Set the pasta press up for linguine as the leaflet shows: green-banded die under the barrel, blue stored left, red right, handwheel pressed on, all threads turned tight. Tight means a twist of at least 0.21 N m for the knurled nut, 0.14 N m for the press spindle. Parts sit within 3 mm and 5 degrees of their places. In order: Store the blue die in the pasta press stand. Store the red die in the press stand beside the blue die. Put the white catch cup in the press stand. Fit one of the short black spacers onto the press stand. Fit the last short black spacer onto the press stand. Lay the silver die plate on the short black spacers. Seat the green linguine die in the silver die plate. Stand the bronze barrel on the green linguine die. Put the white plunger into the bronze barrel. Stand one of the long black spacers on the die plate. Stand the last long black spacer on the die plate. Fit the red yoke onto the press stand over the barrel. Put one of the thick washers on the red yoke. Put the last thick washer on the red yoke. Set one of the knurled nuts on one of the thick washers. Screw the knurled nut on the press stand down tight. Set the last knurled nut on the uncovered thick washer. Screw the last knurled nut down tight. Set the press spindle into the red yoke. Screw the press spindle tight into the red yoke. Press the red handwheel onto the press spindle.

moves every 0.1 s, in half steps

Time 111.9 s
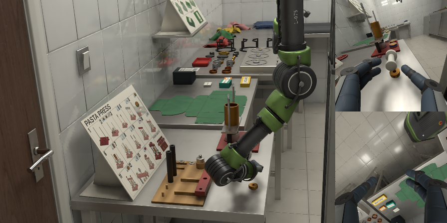C519 R635604795499600500428499430063t500459645i512540647m488540647e606591709 L552675624518518597591534477043t500531646i512471647m488471647e581593579

hold
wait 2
R500498496 L499500496
R500498494 L498500494
hold
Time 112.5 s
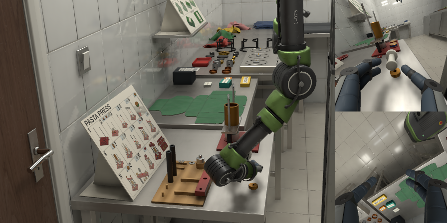C519 R635604794500600500428500430063t500459645i512540647m488540647e606591709 L551675623518518597591534477043t500531646i512471647m488471647e581593579

hold
hold
hold
L503508507499500498500
L504514518500500496500
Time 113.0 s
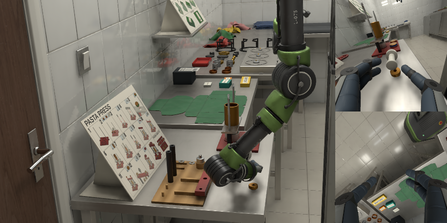C519 R635604794500600500428500430063t500459645i512540647m488540647e606591708 L551675623518518597591534477043t500531646i512471647m488471647e580593579

L505520526500500494500
L507520529500500494500
L507516529
L507512525
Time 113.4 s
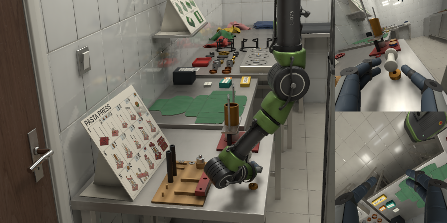C519 R635604794500600500428500430063t500459645i512540647m488540647e606591708 L552678628519517597592530477043t500531646i512471647m488471647e576594578

L504506516
hold
L501500502
hold
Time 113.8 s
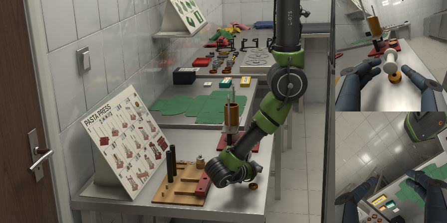C519 R635604794500600500428500430063t500459645i512540647m488540647e606591708 L553679631519517597592530477043t500531646i512471647m488471647e576594578

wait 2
Lt500495500i500505500m500505500
hold
Lt500495500i500505500m500505500
Lt500494500i500505500m500505500
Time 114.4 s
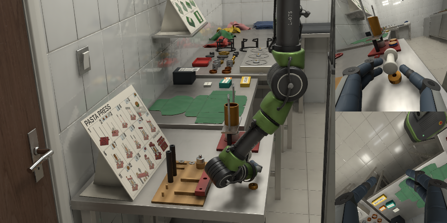C519 R635604794500600500428500430063t500459645i512540647m488540647e606591708 L553679631519517597592530477034t500526646i512475646m488475646e576594578

Lt500495500i500505500m500505500
Lt500494500i500505500m500505500
Lt500494500i500505500m500505500
Lt500499500i500501500m500502500
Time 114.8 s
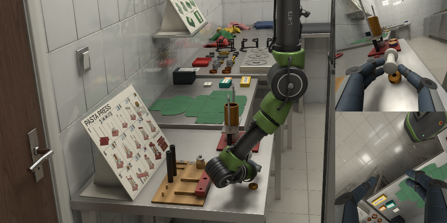C519 R635604794500600500428500430063t500459645i512540647m488540647e606591708 L553679631519517597592530477025t500521646i512479647m488479647e576594578

Lt500492497i500506498m500506498
Lt500484493i500512496m500512496
Lt500478490i500517494m500516494
Lm500516494
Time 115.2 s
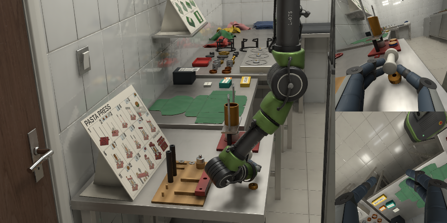C519 R635604794500600500428500430063t500459645i512540647m488540647e606591708 L553679631519517597592530477022t500519644i512480647m488480647e576594578

Li500518494m500517494
Lt500481492
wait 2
L501486497
L499470498
L502454499497502503500
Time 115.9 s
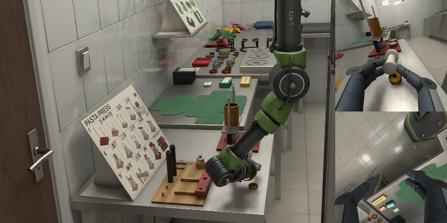C519 R635604794500600500428500430063t500459645i512540647m488540647e606591708 L553677631519518597592530477022t500518644i512480647m488480647e578594578

L503444501493508509500
L508440510483518534500
L513440517477530558500
L516448526481546569500
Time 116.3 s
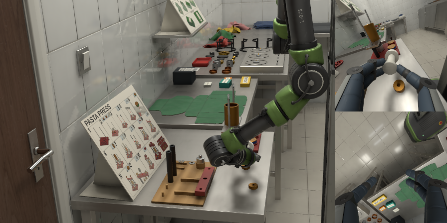C519 R635604794500600500428500430063t500459645i512540647m488540647e606591708 L554668632524530592584542465022t500518644i512480647m488480647e593591574

L516458530491558567500
L516474537500574558500
L518486542505584547500
L519496546508594540500
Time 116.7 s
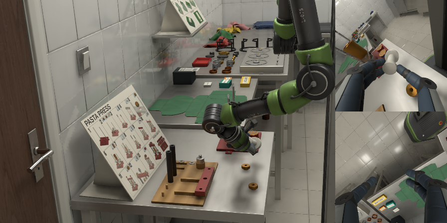C519 R635604794499600500428500430063t500459645i512540647m488540647e606591708 L557663638544545577544564437022t500518644i512480647m488480647e592591566

L521502550510600533500
L523498551511606528500
L522488552510610526500
L520470552509612529500
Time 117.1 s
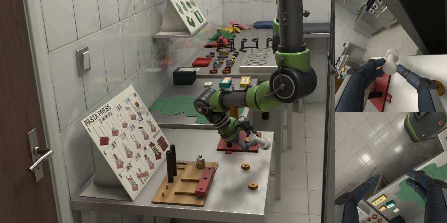C519 R634604794500600500428500430063t500459645i512540647m488540647e606591708 L562663646573553543489571431022t500518644i512480647m488480647e577594573

L515452552509612531500t500482493i500518493m500518493
R501498497 L512430549511612534500
L509412548511612536500
L506394545517612540500
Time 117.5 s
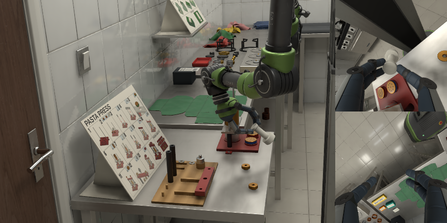C519 R634604794500600500428500430063t500459645i512540647m488540647e606591708 L564654653574567495437567460022t500519645i512480647m488480646e569594585

L504380544522610541500
L498376546529602543500
L492380552533586541500
L483396562538562539500
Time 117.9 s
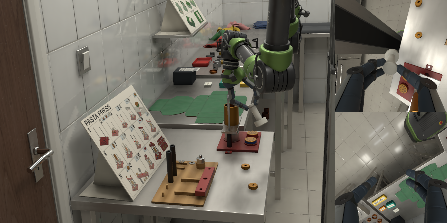C519 R635604794500600500428500430063t500459645i512540647m488540647e606591708 L563634661543585470414549516022t500519645i512480647m488480646e570593591

L474414574541536536500
L464440591542506533500
L458460603542480533500
L457482606537460531500
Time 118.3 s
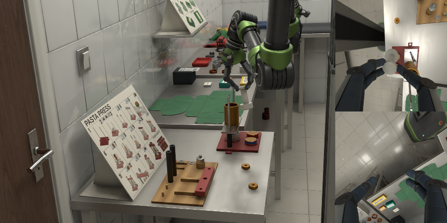C519 R635604794500600500428500430063t500459645i512540647m488540647e606591708 L556623676520597488409523534022t500519645i512480647m488480646e570592596

L458496599531452527500
L468506574520456520500
L478506549514466514500
L490504525
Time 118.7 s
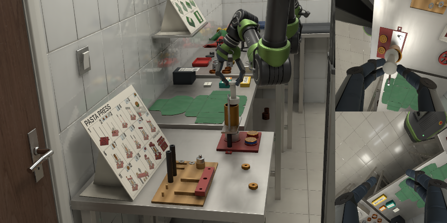C519 R635604794500600500428500430063t500459645i512540647m488540647e606591708 L550623691508600506401507512022t500519645i512480647m488480646e570590603

hold
hold
L501498497501500502500
hold
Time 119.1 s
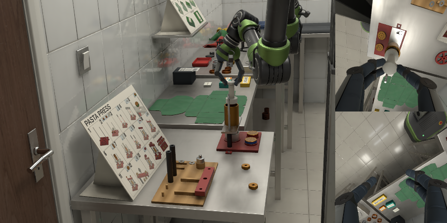C519 R634604794500600500428500430063t500459645i512540647m488540647e606591708 L549623693506600507401505509022t500519645i512480647m488480646e570590604

hold
hold
hold
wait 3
L500502496497498499500
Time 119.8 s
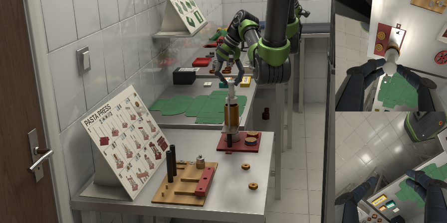C519 R634604794500600500428500430063t500459645i512540647m488540647e606591708 L549623693506600507401505509022t500519645i512480647m488480646e570590604

L499504496496498500500
L499510496
L499514498
L501516497
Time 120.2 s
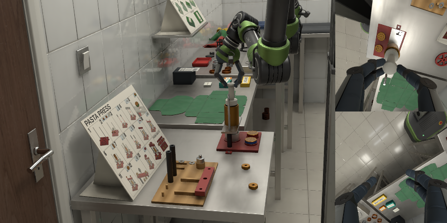C519 R634604794500600500428500430063t500459645i512540647m488540647e606591708 L549625692506600505400505508022t500519645i512480647m488480646e570590604

L501516497
hold
L501506497
Lt500483493i500519492
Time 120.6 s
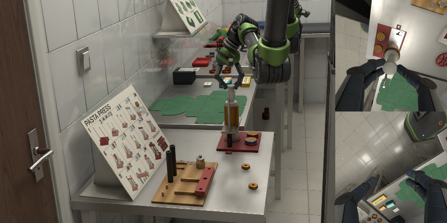C519 R635604794500600500428500430063t500459645i512540647m488540647e606591708 L549627692506600505400505508022t500519645i512480647m488480646e570590604

hold
hold
L501508497
L501520497
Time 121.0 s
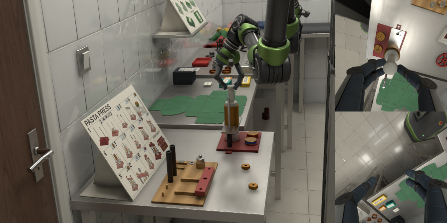C519 R634604794500600500428500430063t500459645i512540647m488540647e606591708 L549628692506600505400505508022t500520645i512481646m488481646e570590604

L500540496
L501558497
L500562496
L501560497
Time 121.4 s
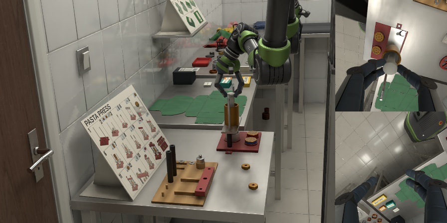C519 R635604794500600500428500430063t500459645i512540647m488540647e606591708 L549636692506600505400505508022t500520645i512481646m488481646e570590603

L501546497
L503534497
hold
hold
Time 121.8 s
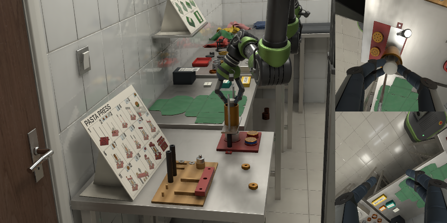C519 R634604794500600500428500430063t500459645i512540647m488540647e606591708 L549641692506600505400505508022t500520645i512481646m488481646e570591602

L501502497
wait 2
L501502497t500490497i500509497m500509497
Lt500500499i500501500m500501500
Lt500501500i500499500m500499500
Lt500502500i500497500m500497500
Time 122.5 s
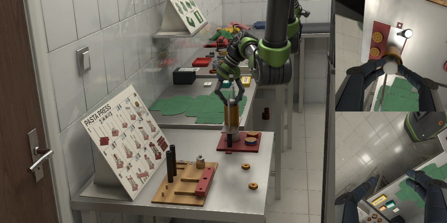C519 R635604794500600500428500430063t500459645i512540647m488540647e606591708 L549642692506600505400505508025t500522645i512480646m488480646e570591602

Lt500503500i500496500m500496500
Lt500508500i500492500m500492500
Lt500508500i500492500m500492500
Li500494500m500494500
